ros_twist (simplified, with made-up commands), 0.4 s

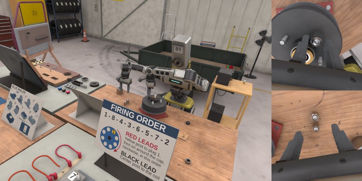R 359 -350 152, 0 0 -100, 11 -99 0, 58. L 313 -139 171, 0 0 -100, -80 -60 0, 32. Base. Camera 1434 422 865, -75 -46 -47, -55 83 6

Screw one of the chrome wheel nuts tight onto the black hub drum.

right_twist: {linear: {x: 0.000, y: 0.000, z: 0.000}, angular: {x: 0.00, y: 0.00, z: 0.00}}
right_gripper: {position: 0.058}
left_twist: {linear: {x: 0.000, y: 0.001, z: 0.000}, angular: {x: 0.00, y: 0.00, z: 2.14}}
left_gripper: {position: 0.032}
cmd_vel: {linear: {x: 0.000, y: 0.000}, angular: {z: 0.000}}
